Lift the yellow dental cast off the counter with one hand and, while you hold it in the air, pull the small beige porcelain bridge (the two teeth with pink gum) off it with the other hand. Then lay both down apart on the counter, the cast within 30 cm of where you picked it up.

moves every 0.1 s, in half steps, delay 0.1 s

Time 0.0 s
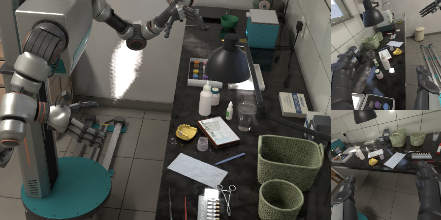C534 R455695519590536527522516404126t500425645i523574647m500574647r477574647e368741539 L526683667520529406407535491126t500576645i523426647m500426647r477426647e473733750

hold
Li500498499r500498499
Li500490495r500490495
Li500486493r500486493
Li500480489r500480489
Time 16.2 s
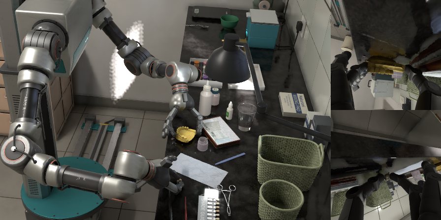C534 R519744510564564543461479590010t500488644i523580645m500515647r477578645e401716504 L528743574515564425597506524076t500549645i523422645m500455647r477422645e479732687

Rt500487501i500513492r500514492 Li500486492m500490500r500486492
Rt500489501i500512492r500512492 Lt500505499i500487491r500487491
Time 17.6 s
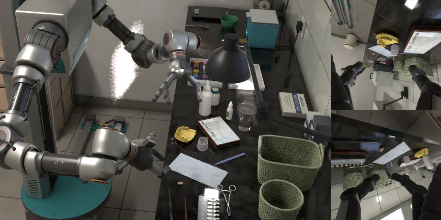C534 R506718502564564543461479589024t500478645i523601631m500520647r477602629e393705499 L525717590515564425597506524098t500559645i523397629m500443647r477397629e487727696

hold
R500500500 L498500499
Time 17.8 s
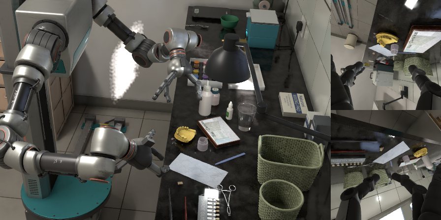C534 R505717501563564543461479589024t500478645i523601631m500520647r477602629e392705499 L525716590515564425597506524098t500559645i523397629m500443647r477397629e487727696

hold
L500500500
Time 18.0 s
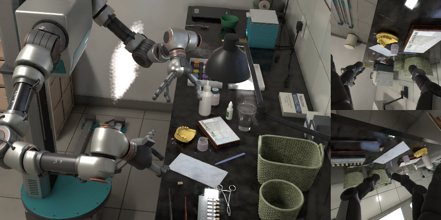C534 R505717501563564543461479589024t500478645i523601631m500520647r477602629e392705499 L524716590515564425597506524098t500559645i523397629m500443647r477397629e487727696

hold
hold
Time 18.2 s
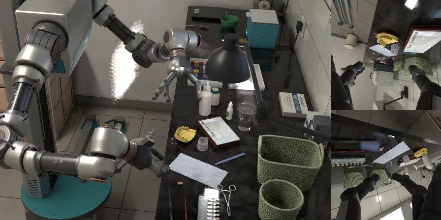C534 R505717501563564543461479589024t500478645i523601631m500520647r477602629e392705499 L525716590515564425597506524098t500559645i523397629m500443647r477397629e487727696

hold
hold
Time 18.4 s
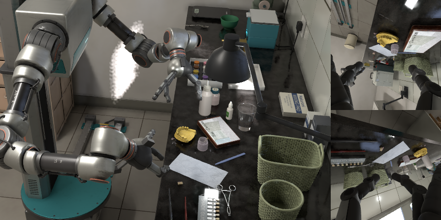C534 R505717501563564543461479589024t500478645i523601631m500520647r477602629e392705499 L525716590515564425597506524098t500559645i523397629m500443647r477397629e487727696

hold
hold
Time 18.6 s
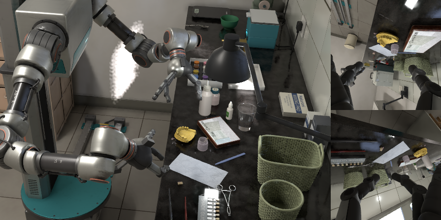C534 R505717501563564543461479589024t500478645i523601631m500520647r477602629e392705499 L525716590515564425597506524098t500559645i523397629m500443647r477397629e487727696

done
